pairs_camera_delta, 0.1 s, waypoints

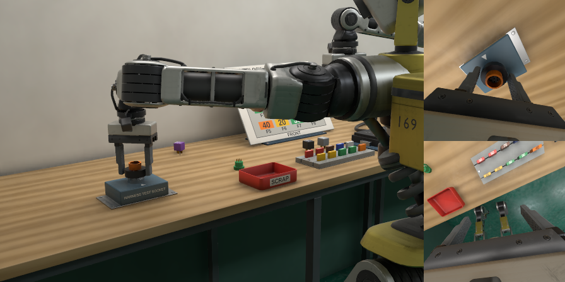R 359 -119 1318, 3 97 23, 93 -11 36, 110. L -192 72 1202, 3 97 23, -98 -3 22, 61. Base. Camera 407, -3 -97 -23

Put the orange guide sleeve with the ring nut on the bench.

R: position x=+0 y=+0 z=+0 | L: position x=-1 y=-18 z=-4 rotation rx=-0.1 ry=+0.9 rz=+0.1 | base forward=+1 left=+0 turn_left=+0.0
